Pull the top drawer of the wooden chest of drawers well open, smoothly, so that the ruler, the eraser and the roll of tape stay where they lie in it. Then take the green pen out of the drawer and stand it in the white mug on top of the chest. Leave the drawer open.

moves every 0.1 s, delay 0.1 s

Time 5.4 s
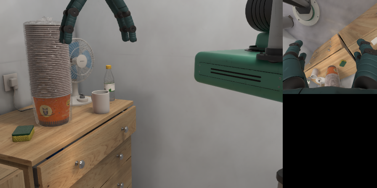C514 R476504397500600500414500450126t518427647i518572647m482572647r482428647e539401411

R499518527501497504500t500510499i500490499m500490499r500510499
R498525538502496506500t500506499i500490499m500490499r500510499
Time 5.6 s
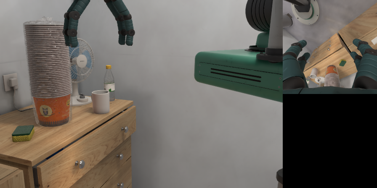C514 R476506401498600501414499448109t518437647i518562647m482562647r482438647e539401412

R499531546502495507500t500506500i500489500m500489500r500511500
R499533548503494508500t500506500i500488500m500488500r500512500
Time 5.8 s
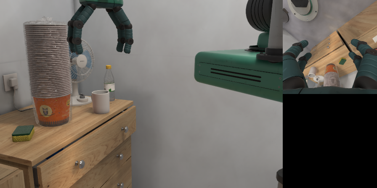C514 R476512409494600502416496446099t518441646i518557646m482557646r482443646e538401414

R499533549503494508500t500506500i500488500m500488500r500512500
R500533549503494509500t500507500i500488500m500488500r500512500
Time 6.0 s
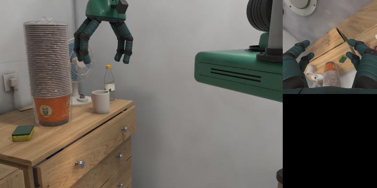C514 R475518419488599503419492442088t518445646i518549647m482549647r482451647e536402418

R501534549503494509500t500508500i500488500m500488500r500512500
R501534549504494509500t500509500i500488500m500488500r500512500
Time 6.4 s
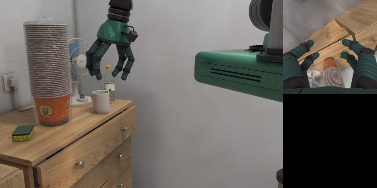C514 R475532439476597505425485435064t518455646i518535647m482535647r482465647e530406428

R502534549505495509500t500512500i500496500m500496500r500504500
R503534549506495509500t500501500i500497500m500497500r500503500
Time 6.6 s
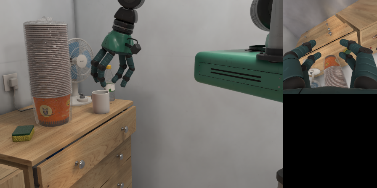C514 R475539448471595508429483432054t518461646i518532647m482532647r482468647e526410434

R503533550506495510500t500509498i500482496m500482496r500518496
R504534550507495510500t500505500i500499500m500499500r500501500
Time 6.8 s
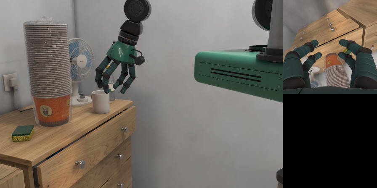C514 R476544455466594509431482430049t518465647i518530647m482530647r482470647e522415442

R504536548507495510500t500512498i500488496m500488496r500512496
R505536547508496510500t500501501i500508502m500508502r500492502
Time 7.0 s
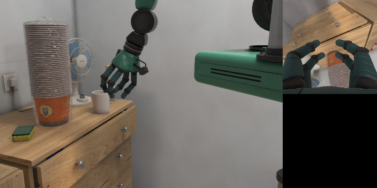C514 R476551466459591511435480426036t518469646i518522645m482522645r482478645e518421451

R505536546509496510500
R506536546509496510500i500509502m500509502r500491502
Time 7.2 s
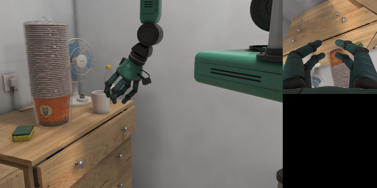C514 R477560477451586515440480423035t518473646i518523646m482523646r482477646e516429461

R507537546509496510500
R509538546510496511500
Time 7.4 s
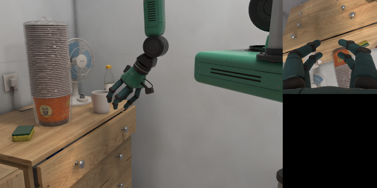C514 R478567487445581519444481420042t518471647i518529647m482529647r482471647e515438470

R510538545510496511500
R510538545511496511500
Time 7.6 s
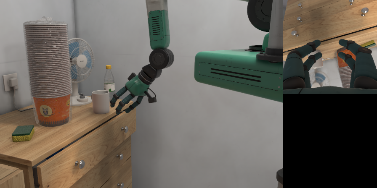C514 R480575496438575523448482417043t518471647i518530647m482530647r482471647e517449481

R510538545511496512500
R512539544512496512500
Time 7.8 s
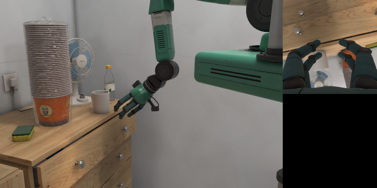C514 R481582506432569526452485414043t518470647i518530647m482530647r482470647e520461490

R513539543512496512500
R514539542512497512500
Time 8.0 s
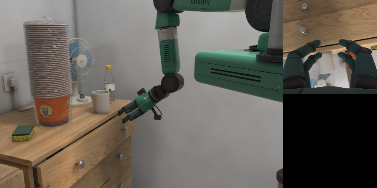C514 R484590514426560529455488411043t518470647i518530647m482530647r482470647e526473498

R515539542512497513500
R515539541513497512500
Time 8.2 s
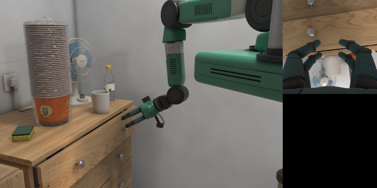C514 R486598523420551532458492410043t518470647i518530647m482530647r482470647e533487504

R513534535511498510500
R511526527509499508500
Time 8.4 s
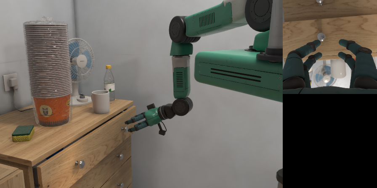C514 R489605531416541534461496408043t518470647i518530647m482530647r482470647e541500508

R506515516505499505500
R503506507
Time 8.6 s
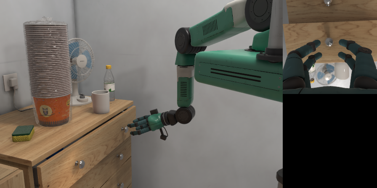C514 R491610536413535536462499408043t518470647i518530647m482530647r482470647e547511508

hold
hold
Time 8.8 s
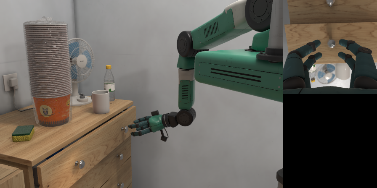C514 R491610537413534535462500407043t518470647i518530647m482530647r482470647e549514508

hold
R493502501t500505500i500495500m500495500r500505500
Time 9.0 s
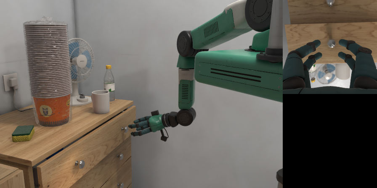C514 R491610537413534535462500407043t518470647i518530647m482530647r482470647e549514508

R486504502
R481506503t500505500i500495500m500495500r500505500
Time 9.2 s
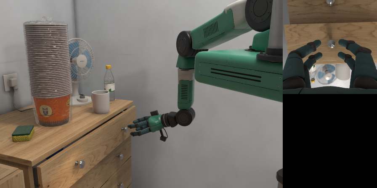C514 R490611537413534535462500407038t518473647i518528647m482528647r482472647e548514508

R481505504t500505500i500495500m500495500r500505500
R485504504t500505500i500495500m500495500r500505500
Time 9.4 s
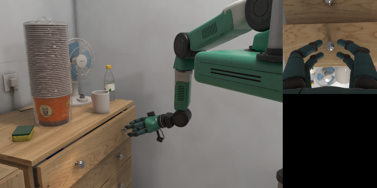C514 R486612538413534535462500407033t518476647i518525647m482525647r482475647e546515506

R489504503t500505500i500495500m500495500r500505500
R494503503t500505500i500495500m500495500r500505500
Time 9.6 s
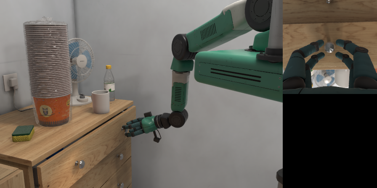C514 R483613539413534535462499407026t518479647i518522647m482522647r482478647e544516505

R496502502t500505500i500495500m500495500r500505500
Rt500505500i500495500m500495500r500505500
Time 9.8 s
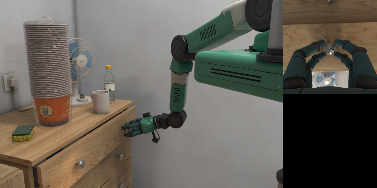C514 R482613539413534535462500407020t518483647i518519647m482519647r482481647e543517504

Rt500505500i500495500m500495500r500505500
Rt500505500i500495500m500495500r500505500
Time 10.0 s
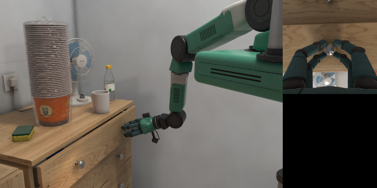C514 R482614539413534536462499407014t518486647i518516647m482516647r482484647e543518504

Rt500501500i500495500m500495500r500505500
Rt500499500i500495500m500499500r500500499
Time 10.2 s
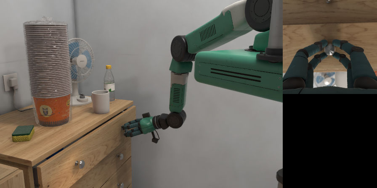C514 R482614539413534536462500408010t518488647i518513647m482514647r482486647e543518504

Rt500508497i500490496m500489496r500511496
Rt500521489i500473484m500472484r500529484
Rt500532480i500460470m500458470r500543470
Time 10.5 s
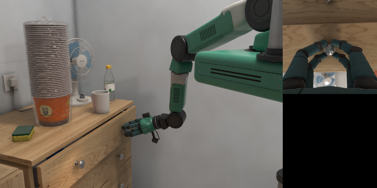C514 R482614539413534535462500407008t519488647i518511647m482513647r482486647e543518504

Rt499532478i500457466m500458467r500543467
Rt498528481i500461470m500463471r500538470
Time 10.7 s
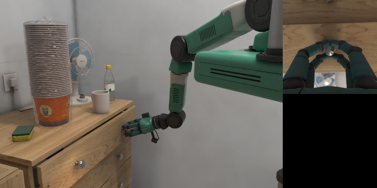C514 R481614540413534535462500407000t520494644i518507644m482505644r482494644e542518504

Rr500537471
Rt498526482
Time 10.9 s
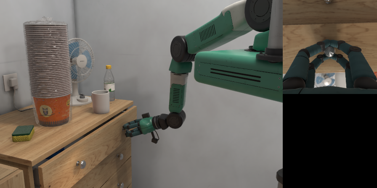C514 R481614539413535535462499407000t520495643i518506643m482505643r482495643e543518504

hold
R502498499
R504498499
R507498497
R512498496
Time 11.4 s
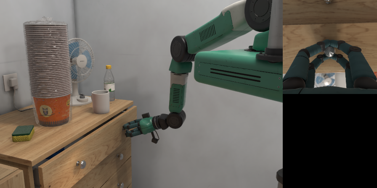C514 R481614539413535535462500407000t520495643i518506643m482505643r482495643e543518504

R517498493
R522498491
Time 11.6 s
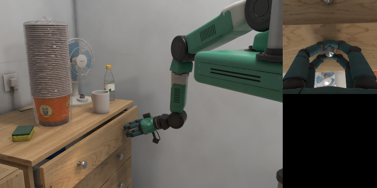C514 R483614539413535535462500407000t520495643i518506643m482505643r482495643e543518505

R527498489
R531498488
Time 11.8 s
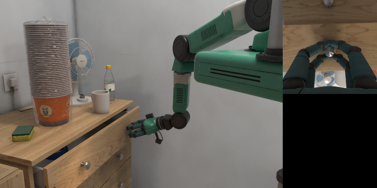C514 R487614537413535535462500407000t520495643i518506643m482505643r482495643e546517506

R536498486
R540498484
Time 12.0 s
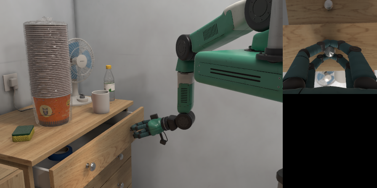C514 R492614535413535535462500407000t520495643i518506643m482505643r482495643e549517507

R543498483
R545498482
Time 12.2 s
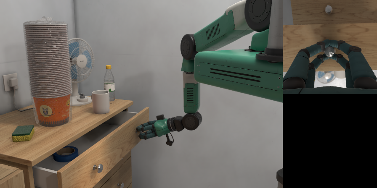C514 R499614532413535535462500407000t520495643i518506643m482505643r482495643e554516509

R547498481
R549498480
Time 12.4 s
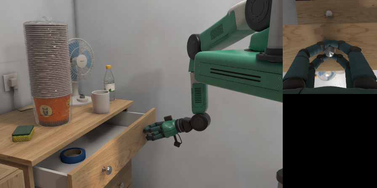C514 R507614529413535535462500407000t520495643i518506643m482505643r482495643e561517511

R549498480
R548498480
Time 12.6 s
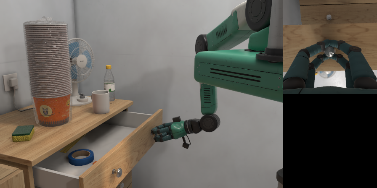C514 R516614525413535535462500407000t520495643i518506643m482505643r482495643e569517513

R546498481
R544498482
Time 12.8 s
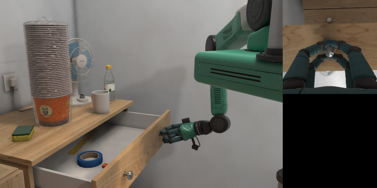C514 R525614521413535535462500407000t520495643i518506643m482505643r482495643e579518514

R541498483
R538498485
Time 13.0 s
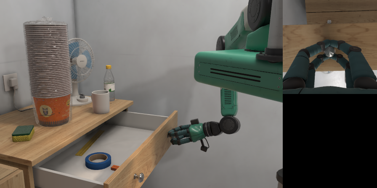C514 R534614518413535535462499407000t520495643i518506643m482505643r482495643e590519513

R534498486
R530498488
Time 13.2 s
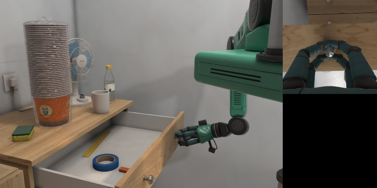C514 R541614515413535535462500407000t520495643i518506643m482505643r482495643e599519512

R525498490
R520498492
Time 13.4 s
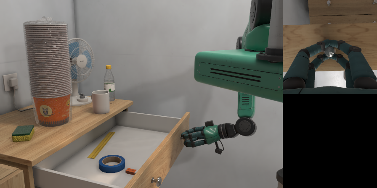C514 R547614512413535535462499407000t520495643i518506643m482505643r482495643e606519510

R515498494
R510498496
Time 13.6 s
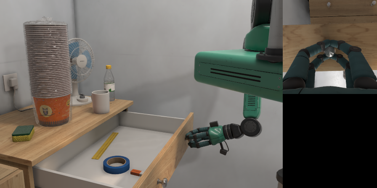C514 R550614511413535535462500407000t520495643i518506643m482505643r482495643e612520509

R506498498
hold
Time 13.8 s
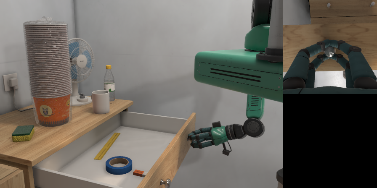C514 R552614510413535535462499407000t520495643i518506643m482505643r482495643e614520508

hold
Rt499522486i500466476m500468477r500533477
Rt499514493i500474485m500476486r500525486
Rt499488506i500504504m500505504r500495504
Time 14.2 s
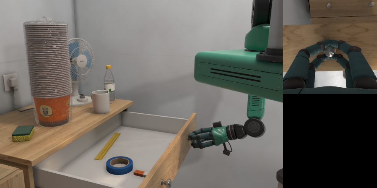C514 R553614510413534535462499407000t520495643i518506643m482505643r482495643e615520508

Rt499453509i500540509m500541510r500455509
Rt499438504i500555506m500556506r500438504
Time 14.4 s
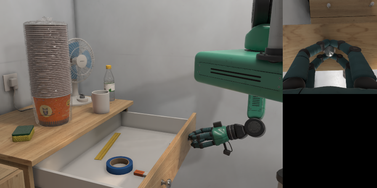C514 R553614509413534535462499407003t520490647i518509646m482507645r482493646e615520508

Rt499452498i500549501m500553502r500439500
Rt499474494i500536493m500538494
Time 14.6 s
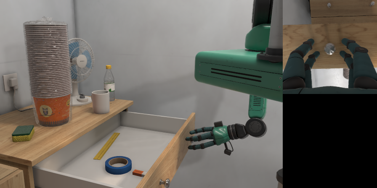C514 R554613510413534536462500408088t519444652i518547653m482545653r482450653e616519507

Rm500521495r500484495
Rt500495498
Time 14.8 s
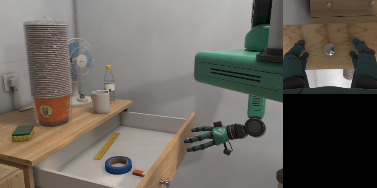C514 R553613510413534535462500407120t519430648i518566649m482566649r482431648e615519508

Rt500498499i500503499m500503498r500498499
R503496500499501499500t500507500i500496500m500497499r500504500
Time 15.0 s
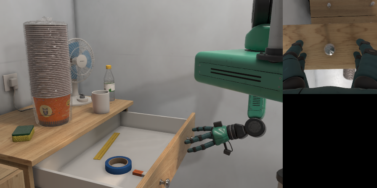C514 R553613510413534536462499407126t519428647i518572647m482573647r482426647e615519508

R508490499496502497500t500508500i500495500
R512481500491504494500t500505500i500496500m500496500r500504500
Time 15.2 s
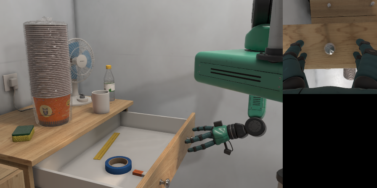C514 R554612510414535536461499408122t519432647i518570647m482570647r482429647e615519508

R515472502487505491500t500502500i500496500m500496500r500504500
R514466503484506490500
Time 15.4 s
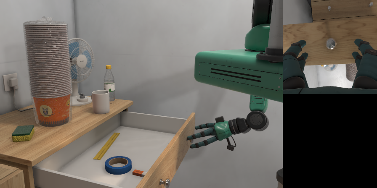C514 R557608510417542536458494409117t519435647i518567647m482568647r482432647e617513509

R510465505484507490500t500502501i500493502m500493502r500506502
R501466507484508489500t500515502i500475503m500475503r500524503
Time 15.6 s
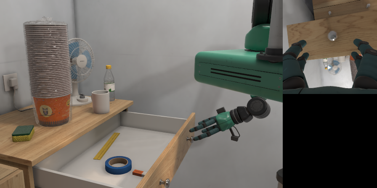C514 R560602510422552534453487412113t519435647i518565647m482566647r482434647e618501511

R493467509484509489500t500504501i500491502m500491502r500508502
R485471511485509489500t500513501i500480501m500479501r500521501
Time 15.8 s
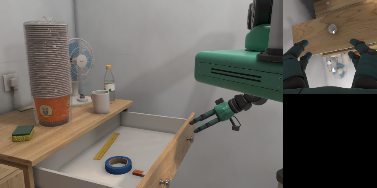C514 R560595512428561532447482417092t519443649i518552650m482552650r482446650e614488514

R479474513486510489500t500491498i500515497m500515497r500487497
R473479513487511488500
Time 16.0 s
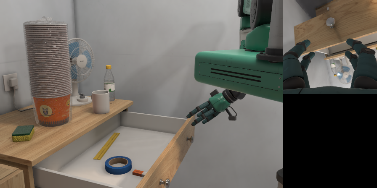C514 R557590514435570530440478423083t519447649i518546650m482546650r482452650e605476516

R469482512488512488500
R467486510489513488500t500496499m500507498r500493498
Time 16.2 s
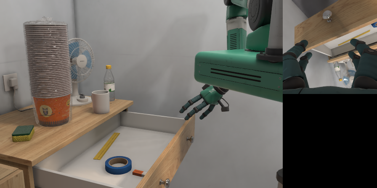C514 R552586516444578528433476430107t519437647i518561648m482561648r482439648e591466516

R465488509489514489500
R464493506490514489500
